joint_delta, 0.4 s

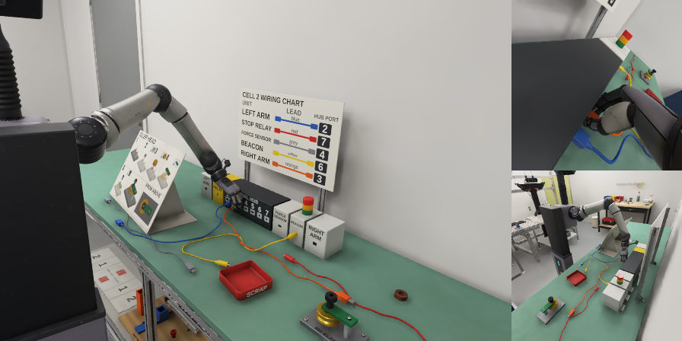R joints 133 53 -55 85 -46 -34 143, 104 -656 48, 3 -22 -97, -98 -22 2, 14, tips 12 27 105, 18 53 106, 4 53 105, -11 48 102. Torso joints 823. Base. Camera -904 -38 585, 78 -54 -32, -56 -83 4

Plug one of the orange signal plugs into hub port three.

R500500500500500500500510t500495500i501505500m500505500r500509500
